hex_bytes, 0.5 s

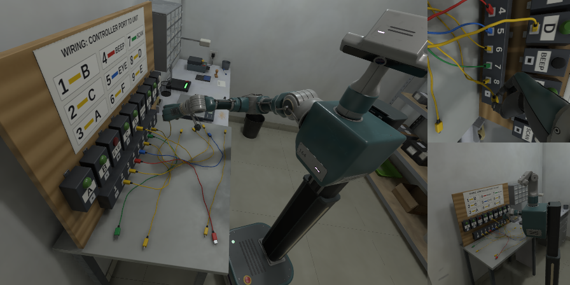R -145 627 879, -29 68 67, -89 7 -45, 2, tips 16 34 124, 16 57 126, 7 45 63, -10 43 56, -22 42 51. Base. Camera 1562, 10 65 76, 99 -15 0

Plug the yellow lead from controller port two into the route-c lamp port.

866A383174F67FA526FFF800800800800800800800800800800800800800800800800800800
